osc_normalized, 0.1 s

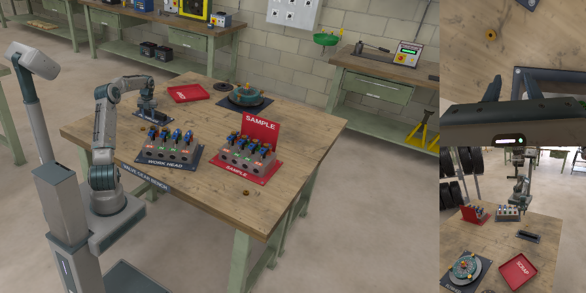R 623 263 1098, -1 -1 -100, 55 -84 0, 43. Base. Camera -642 -957 2050, 73 41 -55, 53 -85 6

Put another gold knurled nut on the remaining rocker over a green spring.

[0.049, 0.115, -0.081, 0.004, -0.008, -0.014, 0.22, 0.000, 0.000, 0.000]
